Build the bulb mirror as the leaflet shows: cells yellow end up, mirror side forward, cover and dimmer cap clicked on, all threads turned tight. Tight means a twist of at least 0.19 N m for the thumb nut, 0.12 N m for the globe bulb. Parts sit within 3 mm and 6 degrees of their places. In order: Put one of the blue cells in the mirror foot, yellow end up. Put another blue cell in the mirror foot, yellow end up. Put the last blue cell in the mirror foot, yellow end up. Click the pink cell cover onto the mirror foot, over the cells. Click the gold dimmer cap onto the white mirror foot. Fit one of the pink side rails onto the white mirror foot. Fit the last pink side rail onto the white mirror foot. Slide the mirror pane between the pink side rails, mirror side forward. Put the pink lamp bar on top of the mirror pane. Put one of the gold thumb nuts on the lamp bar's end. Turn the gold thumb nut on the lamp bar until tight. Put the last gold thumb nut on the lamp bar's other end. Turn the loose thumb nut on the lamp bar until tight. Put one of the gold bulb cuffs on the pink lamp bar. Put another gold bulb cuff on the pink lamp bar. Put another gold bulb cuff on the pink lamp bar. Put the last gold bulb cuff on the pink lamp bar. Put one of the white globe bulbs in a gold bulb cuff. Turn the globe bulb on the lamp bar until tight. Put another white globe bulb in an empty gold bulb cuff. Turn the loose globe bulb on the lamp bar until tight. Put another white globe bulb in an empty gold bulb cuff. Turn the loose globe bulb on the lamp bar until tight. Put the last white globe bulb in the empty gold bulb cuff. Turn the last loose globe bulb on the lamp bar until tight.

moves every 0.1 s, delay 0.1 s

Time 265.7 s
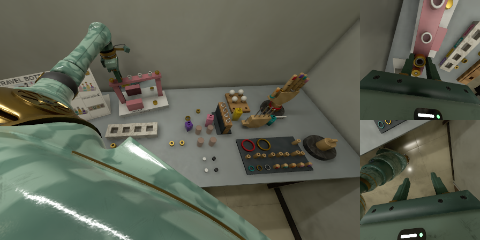C556 R623595238500600500600500492055e623534166 L420611396498600498529499404030e411562326 E535556

hold
hold
L499500499500500500520
hold
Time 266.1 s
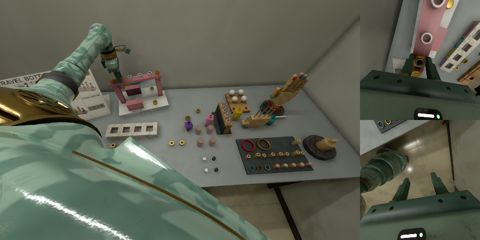C556 R623595238500600500600500492055e623534166 L420612396498600498529499404030e411562326 E535556

hold
hold
hold
L500494499
L500486499
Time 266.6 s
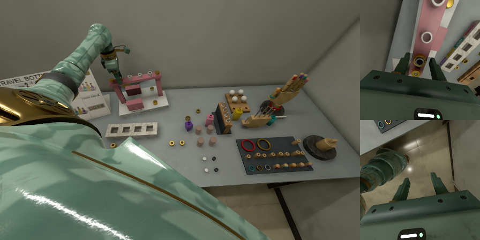C556 R623595238500600500600500492055e624534166 L420612396498600498529499404050e411562326 E535556

L500479494
L501475485
L502482472e475492481
L503494461e472498473
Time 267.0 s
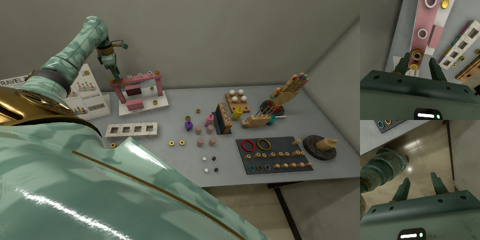C556 R623595238500600500600500492055e624534166 L420604393498600499529499404050e406558324 E535556

L504504455e473504468
L506513453e479514465
L505520453e486523463
L504526456e493528463
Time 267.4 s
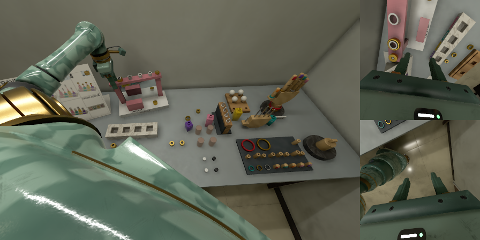C556 R623595238500600500600500492055e624534166 L423605376498600500528500404050e395561310 E535556

L503531458
L504533458
L504533459
L504533460500500499500
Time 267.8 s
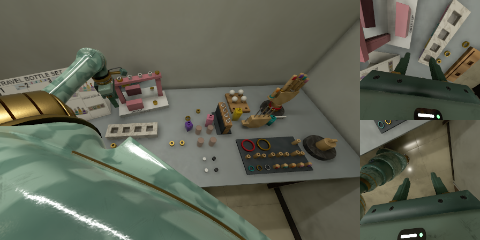C556 R623595238500600500600500492055e624534166 L424617357498600499528500404050e393574294 E535556

L505532460e511527456
L504531460e514524455
L504532460e515520455
L505532460e517517454
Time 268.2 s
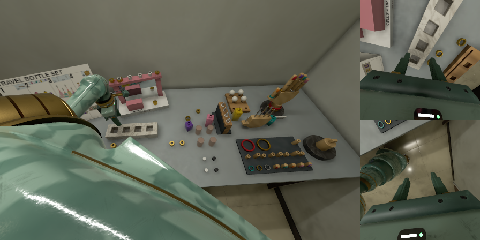C556 R623595238500600500600500492055e624534166 L426632340499600499528500404050e397585274 E535556

L505531462
L504528465
L503524470
L502517479501500500500
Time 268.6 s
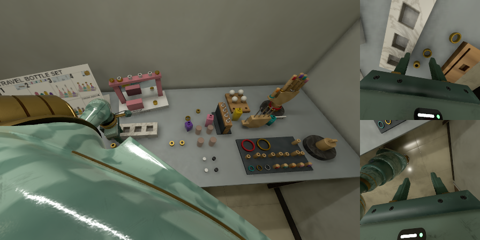C556 R623595238500600500600500492055e624534166 L427645323499600499528499404050e404590256 E535556

L501510487
L501504494
hold
hold
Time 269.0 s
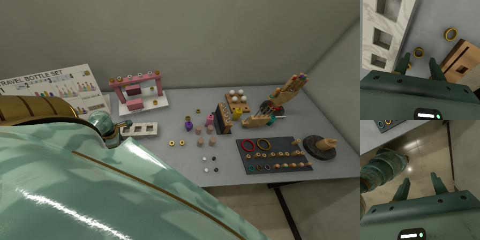C556 R623595238500600500600500492055e624534166 L428650317499600500528500404050e407591248 E535556

hold
hold
L499509501
L498518503500499499500e508507501
L499520503e509507501
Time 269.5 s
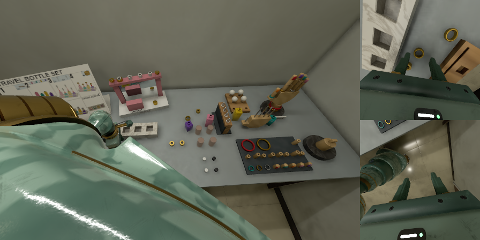C556 R623595238500600500600500492055e624534166 L428652317499600500528500404050e407591248 E535556

L499518501e507505501
L500513500
L500508500
hold
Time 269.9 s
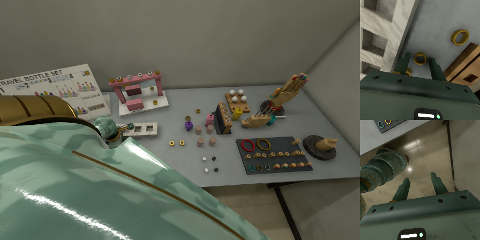C556 R623595238500600500600500492055e624534166 L428659318500600500529500404050e410593249 E535556

hold
hold
L500500500500500500460
L500500500500500500460
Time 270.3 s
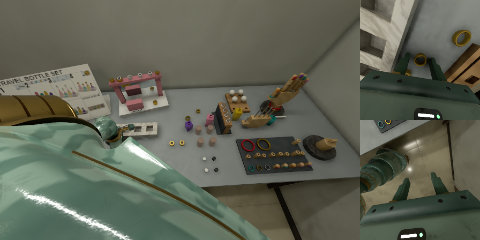C556 R623595238500600500600500492055e624534166 L428660318500600500529500404050e410594249 E535556

L500500500500500500469
hold
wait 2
L500494500
L500483500
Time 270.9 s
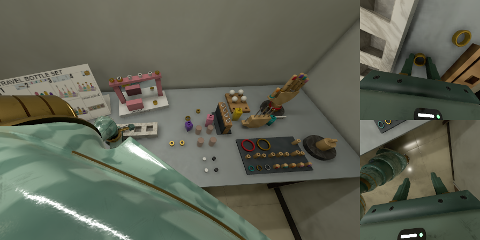C556 R623595238500600500600500492055e624534166 L428660318500600500529500404031e411594249 E535556

L501472506
L505464517499500501500e490498522
L509459526498500502500e488500537
L510458531498500503500
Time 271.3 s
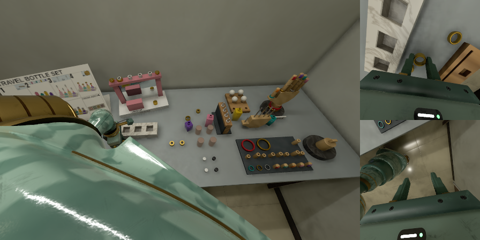C556 R623595238500600500600500492055e624534166 L429649321500600500529500404031e407592253 E535556

L511459533499500503500
L511460533499500503500
L511460533498500503500
L511459534498500502500e484465561
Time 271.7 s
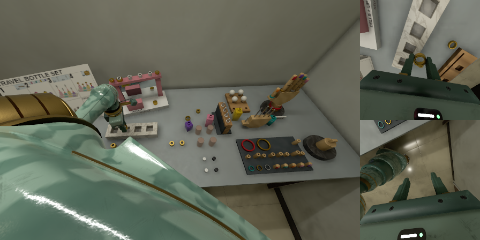C556 R623595238500600500600500492055e624534166 L434631335495600499529500404031e399587275 E535556

L511459535499500502500e489462557
L510460536499500502500e495459555
L508465538499500503500e501460551
L505470543499500503500e508466545
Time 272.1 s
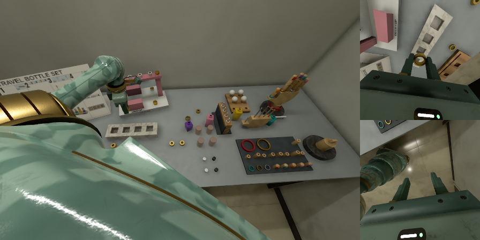C556 R623595238500600500600500492055e624534166 L439614350490599496529499404031e394570301 E535556

L500478548500500502500e515477538
L496485552500500502500e522491532
L493492553500501502500
L492497554501501503500e534506528
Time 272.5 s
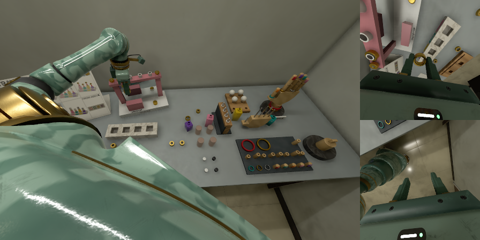C556 R623595238500600500600500492055e624534166 L439604370486599494530499405031e400559318 E535556

L491500552501500503500e538507527
L492500548501500503500
L494500539501501503500
L496500527
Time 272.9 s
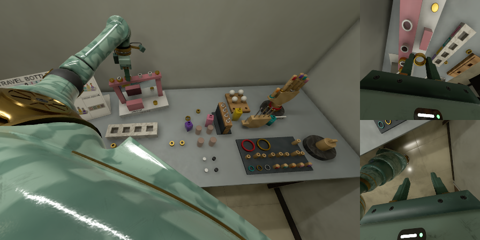C556 R623595238500600500600500492055e624534166 L435603392483598492530498405031e417562330 E535556

L498501515
L500501506501501501500
hold
hold
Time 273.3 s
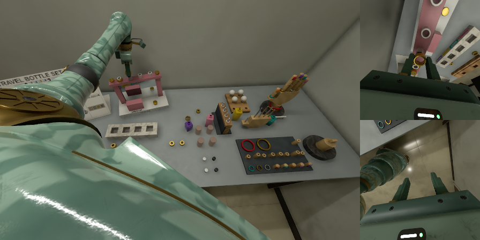C556 R623595238500600500600500492055e624534166 L433604400481598493530499405031e425562335 E535556

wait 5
L500500499
hold
hold
hold
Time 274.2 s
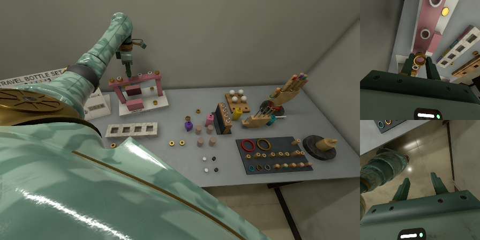C556 R623595238500600500600500492055e624534166 L434604400481598494529500404031e425562335 E535556

L500500500
L500502501499500501500
L501504501499500502500
L501505501
L501505501500500501500
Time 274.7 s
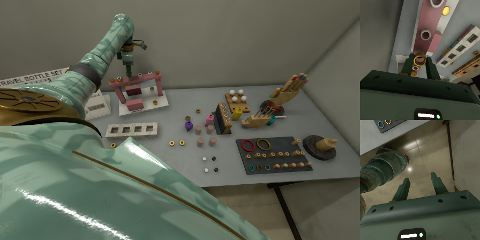C556 R623595238500600500600500492055e624534166 L434605400479597492529499404031e427562335 E535556

L500505500
L498504499
L496502498501500498500
L496501499502499495500
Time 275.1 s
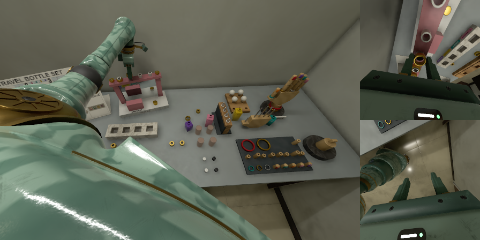C556 R623595238500600500600500492055e624534166 L433607400479597493529499404031e427563335 E535556

L497501498502499493500
L497501498502500492500
L497501499502500491500
L498502499502500492500
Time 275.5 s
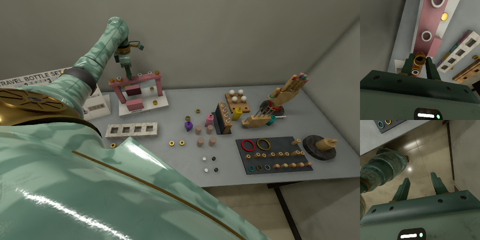C556 R623595238500600500600500492055e623534166 L433608400491599496530499404031e423563333 E535556

L498504499502500495500
L498505499501500497500
L499506499
L499506499
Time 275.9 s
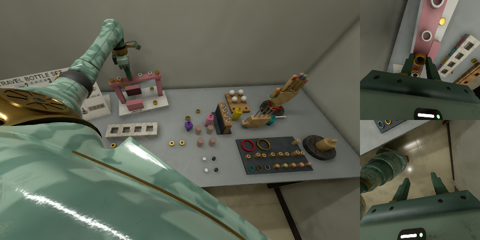C556 R623595238500600500600500492055e623534166 L433609400499600499530499404031e420564331 E535556

L499506499
L499504499
hold
hold
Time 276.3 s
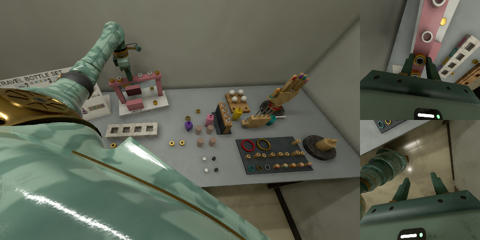C556 R623595238500600500600500492055e623534166 L433612400499600499530499405031e420565330 E535556

L499500499500500501519
hold
L499500499
hold
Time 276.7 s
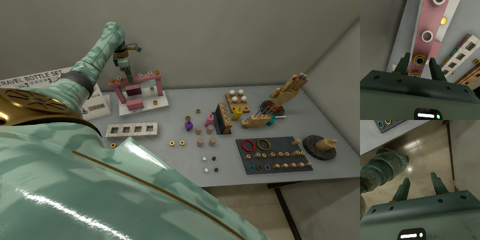C556 R623595238500600500600500492055e624534166 L433612400498600499530500405050e420565330 E535556

hold
L500494500
L500485499
L501479492500499499500
L504477480500497499500
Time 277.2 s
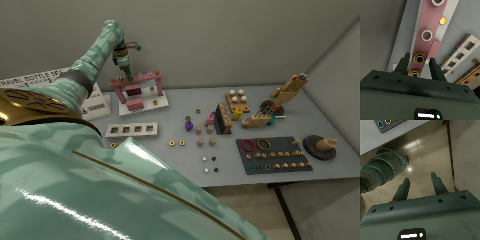C556 R623595238500600500600500492055e624534166 L433609400498600499530500405050e419564330 E535556

L505484467500496500500e469495482
L507494455499494500500e463494474
L509504449499493499500e463493471
L509511448499494499500e468496470
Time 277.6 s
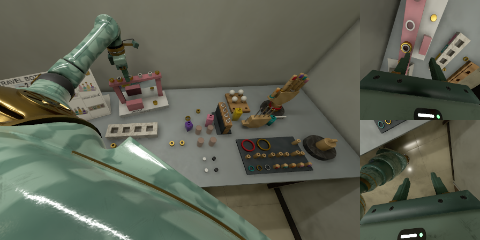C556 R623595238500600500600500492055e624534166 L435602387498600500536501407050e407562323 E535556

L509518450498493499500e477505471
L509523452498492499500e485514470
L508527455499492499500e490520469
L507529456499492500500e493522468
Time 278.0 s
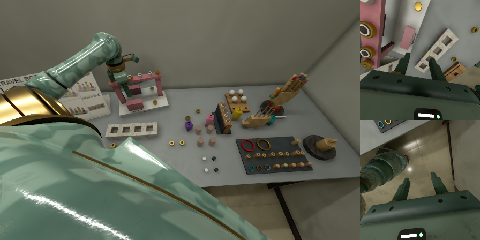C556 R623595238500600500600500492055e624534166 L439609366498600500545500411050e396564310 E535556

L508529456499492500500
L508529456499493500500
L507529457500493500500
L508529457500493499500e503523461
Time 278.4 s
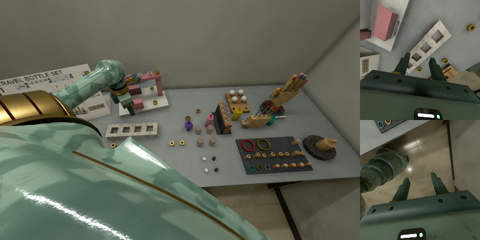C556 R623595238500600500600500492055e624534166 L442622347498600499555500416050e393573295 E535556

L508529456500493499500e506523458
L508528457500493500500e507519458
L508528458500493500500e509516457
L508529458500493500500e511514455
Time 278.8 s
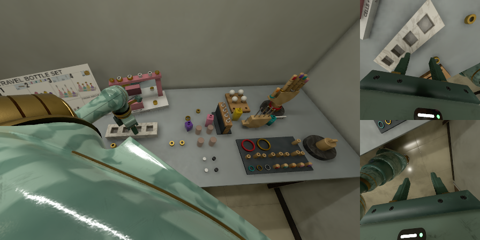C556 R623595238500600500600500492055e624534166 L446634328499600500564500423050e395582277 E535556

L507527460500494500500e511510457
L507524463500494500500e511506461
L505519471500495500500e509503469
L504513480500497500500
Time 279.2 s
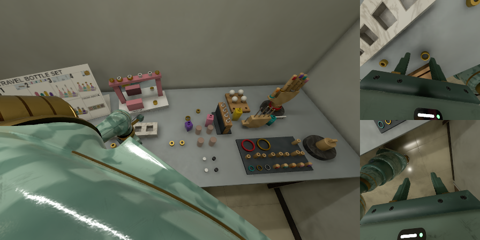C556 R623595238500600500600500492055e624534166 L449646311499600500571501430050e400587259 E535556

L502507488
L500503495500499500500
hold
hold
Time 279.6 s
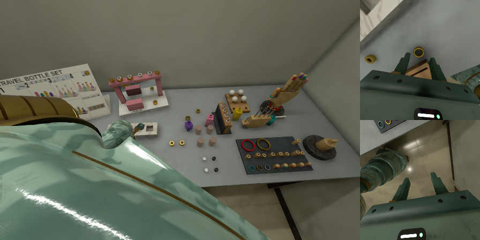C556 R623595238500600500600500492055e624534166 L450650305499600500573501432050e401587252 E535556

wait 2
L500501501
L500508502500500499500
L500516503
L500519503500500499500
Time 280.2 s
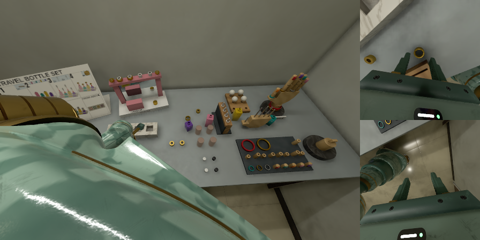C556 R623595238500600500600500492055e624534166 L449652305499600500573500432050e401587253 E535556

L500518502
L499513500
L500507500
L500503500
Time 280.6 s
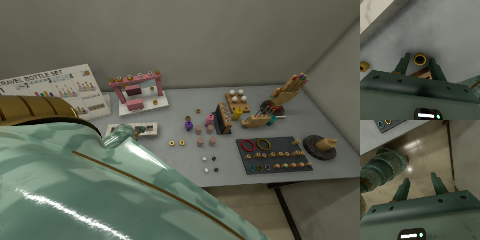C556 R623595238500600500600500492055e624534166 L449659306500600500573500432050e403589253 E535556

hold
hold
L500499499500500500460
L500499499500500500460
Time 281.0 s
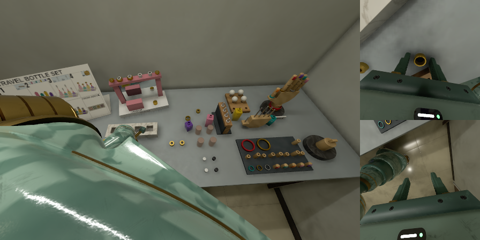C556 R623595238500600500600500492055e624534166 L449660306500600500573500432050e403589253 E535556

L500500500500500500460
L500500500500500500490
L500500500500500500490
L500500500500500500490
L500498500
L500490500
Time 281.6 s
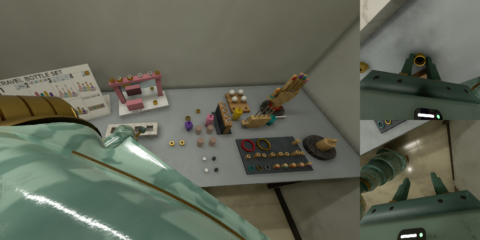C556 R623595238500600500600500492055e624534166 L449660306500600500573500432031e403589253 E535556

L499480502
L499472514499503501500
L498468527498506502500
L498469537498508503500e495501545
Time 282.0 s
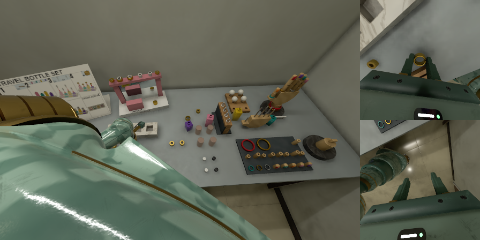C556 R623595238500600500600500492055e624534166 L449651310499600499571500430031e401588256 E535556

L498471542498509503500e497498552
L498472543498509503500
L498471543498509503500
L499471543498509503500
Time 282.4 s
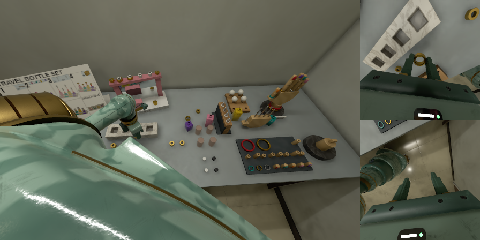C556 R623595238500600500600500492055e624534166 L449638328495600497562501421031e399587277 E535556

L499471543498508503500e501481550
L498472542498508503500
L498471542499509503500
L498471542499509503500
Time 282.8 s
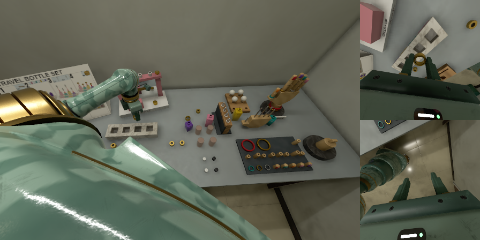C556 R623595238500600500600500492055e624534166 L448625347489599495551501414031e399578300 E535556

L498471543498509502500e513481536
L499472543498509502500e517485533
L499473544499510503500e519482533
L499475545499509503500e520479532
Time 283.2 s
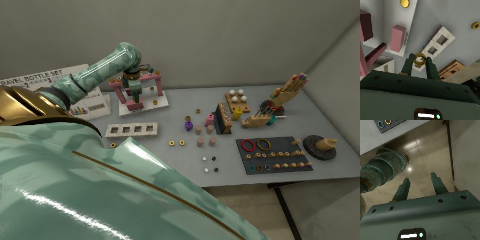C556 R623595238500600500600500492055e624534166 L448613366484599493538499408031e405569317 E535556

L499479547500508503500e525484529
L499484549e530490527
L500488550e535493525
L501493547e537495522
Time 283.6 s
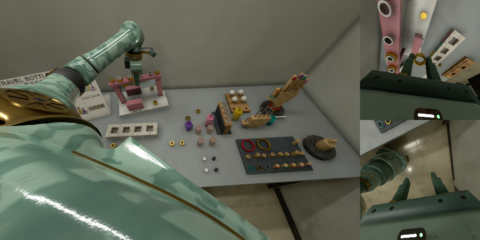C556 R623595238500600500600500492055e624534166 L447605386481598492530498405031e416561330 E535556

L501497542
L501500530
L501500519
L500500510
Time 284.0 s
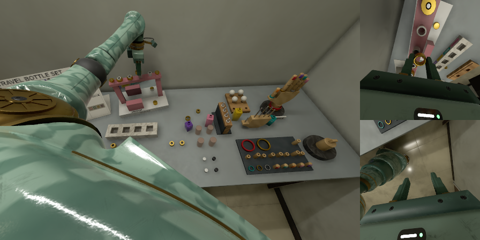C556 R623595238500600500600500492055e623534166 L447603402481598492530498405031e432559338 E535556

hold
hold
L501501499500501500500
hold
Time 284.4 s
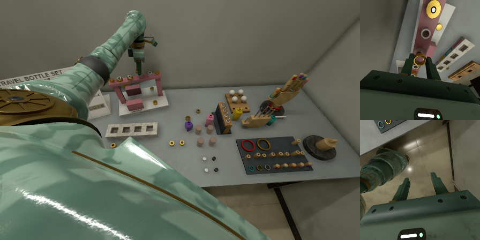C556 R623595238500600500600500492055e624534166 L447603404481598494530500405031e434558339 E535556

L500500499500500500500
L500500500
hold
hold
hold
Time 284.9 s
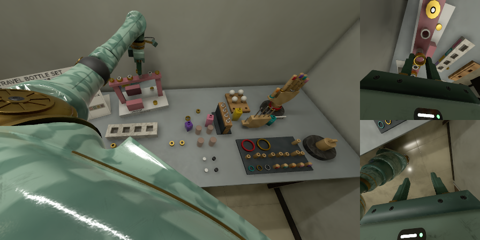C556 R623595238500600500600500492055e624534166 L447604404481598494529500404031e435558339 E535556

L500502500
L501504501499499501500
L501505502499499502500
L501504502
L500504501
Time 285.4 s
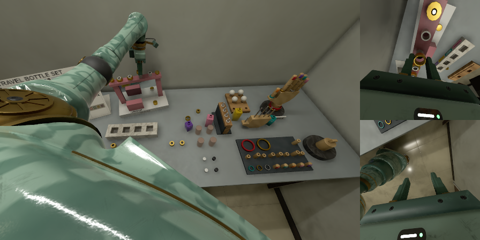C556 R623595238500600500600500492055e624534166 L447605404479598492530499405031e437558340 E535556

L500504500
L498504499
L496502498501500498500
L497500499502500494500
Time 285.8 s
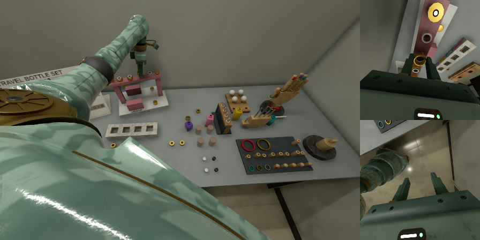C556 R623595238500600500600500492055e624534166 L447607404479597492530499405031e437559340 E535556

L497500499502500492500
L498501499503499491500
L498502499503500491500
L498503499502500493500
